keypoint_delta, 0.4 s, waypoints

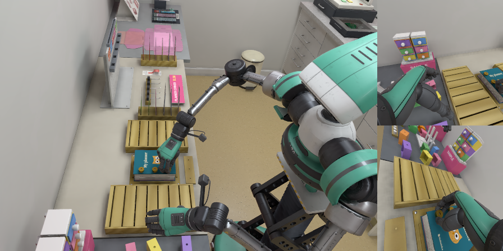R 2 966 831, -2 100 -3, -60 -4 -80, 13, tips 11 36 124, 24 63 125, 4 66 125, -10 41 57, -21 41 52. L 7 830 525, -10 83 55, 99 1 16, 96, tips 15 12 123, 21 -106 124, 4 -106 125, -13 -107 122, -28 -104 102. Base. Camera 1001, 6 65 75, 100 -9 0

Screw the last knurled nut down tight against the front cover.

R501501497494500489501501518t512537480i496479491m501481491r500502499l501500500 L499501500 B500500500
